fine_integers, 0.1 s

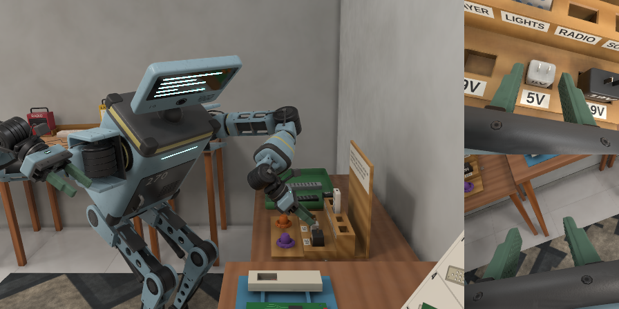R 336 -449 320, 73 32 -60, 40 -92 1, 50. L 623 150 66, 59 40 -70, 57 -82 2, 42. Base. Camera 1185 -879 643, -62 73 -29, 77 63 -5
33570,-44858,31950,-26041,-5535,-13028,5015,62254,15033,6635,-25803,-8255,-10973,4236,0,0,0

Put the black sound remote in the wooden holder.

33564,-44859,31953,-26042,-5535,-13029,5015,60410,15128,8328,-25635,-10155,-11057,5582,3,7,1
